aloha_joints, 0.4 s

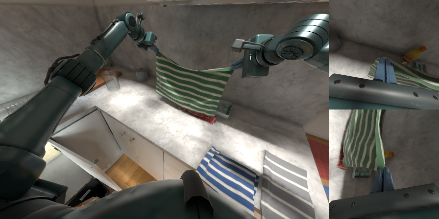R joints 94 47 -73 109 57 -71 -38, 586 -163 1271, 81 18 -56, 55 11 83, 1. L joints 91 21 -55 40 74 -61 -7, 770 207 1268, 71 -35 -61, -38 -92 10, 2. Torso joints 497. Base. Head 12 42. Camera 111 17 1431, 73 15 -67, 21 -98 0
[1.586, 0.372, -0.953, 0.696, 1.287, -1.070, -0.126, 0.01, 1.645, 0.829, -1.279, 1.898, 0.993, -1.240, -0.662, 0.01, 0.497, 0.000, 0.000, 0.000, 0.209, 0.733]

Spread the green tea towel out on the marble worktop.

[1.585, 0.373, -0.953, 0.697, 1.287, -1.070, -0.126, 0.00, 1.645, 0.829, -1.279, 1.899, 0.991, -1.240, -0.661, 0.00, 0.497, 0.000, 0.000, 0.000, 0.211, 0.733]
